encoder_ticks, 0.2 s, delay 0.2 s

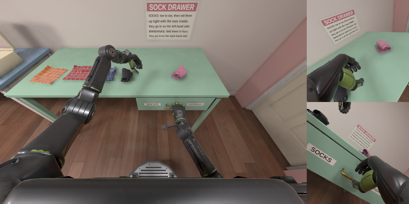R joints -5 12 -22 101 -47 -28 58, 509 -145 113, 64 1 -77, 77 0 64, 27, tips 15 25 124, 21 68 125, 4 68 125, -12 69 121, -28 70 109. L joints 60 14 -27 61 53 -67 0, 683 96 319, 4 -37 -93, -92 36 -18, 29, tips 15 -25 124, 21 -69 125, 4 -69 126, -13 -70 122, -28 -71 109. Torso joints 397. Base. Head 0 52. Camera 98 0 721, 61 0 -79, 0 -100 0
1993,2182,1796,3201,1517,1733,2710,27,15,25,124,21,68,125,4,68,125,-12,69,121,-28,70,109,2730,2208,1746,2744,2656,1290,2048,29,15,-25,124,21,-69,125,4,-69,126,-13,-70,122,-28,-71,109,397,0,0,2048,2048,2639

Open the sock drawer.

2014,2183,1789,3155,1478,1747,2762,23,15,27,124,21,67,125,4,67,125,-12,68,121,-28,70,109,2730,2208,1746,2743,2656,1290,2048,29,15,-25,124,21,-69,125,4,-68,125,-13,-70,122,-28,-71,109,397,0,0,2048,2048,2639
